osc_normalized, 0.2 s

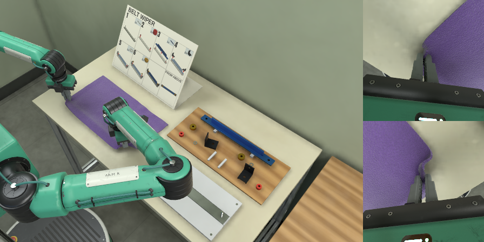R 469 -150 26, 1 1 -100, -56 -83 -2, 8. L 466 221 24, 0 0 -100, 58 -82 0, 4. Base. Camera 63 -837 1131, 45 42 -79, 67 -74 -1

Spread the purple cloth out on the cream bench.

[-0.066, 0.000, -0.030, 0.000, 0.000, 0.000, 0.89, -0.065, -0.003, -0.031, 0.000, 0.000, 0.000, 1.00, 0.000, 0.000, 0.000]
